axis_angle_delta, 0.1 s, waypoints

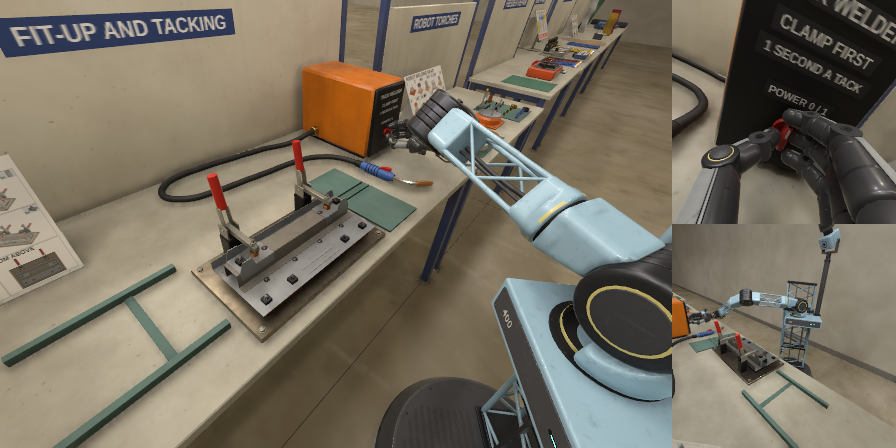R 334 -968 907, 81 -57 -11, -51 -79 35, 8, tips 0 -16 175, 30 7 175, 0 16 178, -30 8 175. Base. Camera 472 284 1433, 4 -77 -64, -99 -10 5

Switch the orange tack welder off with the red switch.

position: -0.4 0.0 0.0; rotation: 0.82 -0.57 -0.10 15.8; gripper: 1.1; thumb: 0.0 -0.1 0.0; index: 0.0 0.3 0.0; middle: 0.0 0.2 0.0; ring: 0.0 0.3 0.1
base: 0.0 0.0 0.0
